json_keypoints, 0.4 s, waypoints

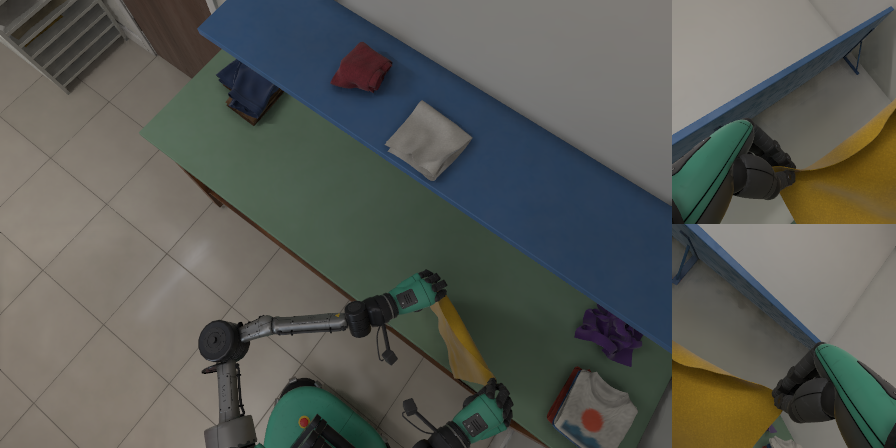R 562 -100 287, 70 -21 -68, 65 -20 73, 0, tips 13 42 124, 20 48 125, 4 48 125, -13 46 121, -28 49 109. L 667 104 272, 63 -36 -69, -60 34 -73, 0, tips 14 -41 125, 20 -51 126, 4 -50 127, -13 -47 122, -28 -49 109. Base. Camera 439 242 1219, 21 17 -96, 61 -80 0
{"right": {"points": [477.2, -75.7, 368.9, 555.0, -98.5, 279.9, 568.0, -102.5, 294.6], "thumb": [12.8, 42.2, 124.2], "index": [20.0, 48.1, 124.8], "middle": [4.2, 47.7, 125.3], "ring": [-12.7, 46.5, 121.1], "little": [-27.9, 49.4, 109.5]}, "left": {"points": [591.8, 147.9, 354.4, 661.3, 107.8, 264.6, 673.2, 101.0, 279.2], "thumb": [14.4, -40.7, 124.6], "index": [20.2, -50.7, 125.6], "middle": [4.0, -49.6, 126.5], "ring": [-12.9, -46.5, 121.5], "little": [-27.6, -48.6, 109.5]}, "base": [0.0, 0.0, 0.000]}

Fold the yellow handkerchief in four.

{"right": {"points": [468.6, -19.6, 372.5, 541.6, -50.5, 281.9, 554.3, -56.2, 296.2], "thumb": [17.3, 59.8, 116.9], "index": [19.5, 37.2, 120.3], "middle": [4.6, 43.3, 122.7], "little": [-27.8, 49.8, 109.4]}, "left": {"points": [611.9, 189.4, 357.7, 675.4, 141.9, 267.0, 686.5, 133.6, 281.4], "thumb": [16.7, -59.7, 117.2], "index": [19.6, -40.4, 121.4], "middle": [4.3, -43.0, 123.2], "ring": [-12.8, -47.3, 121.5], "little": [-27.7, -49.0, 109.5]}}
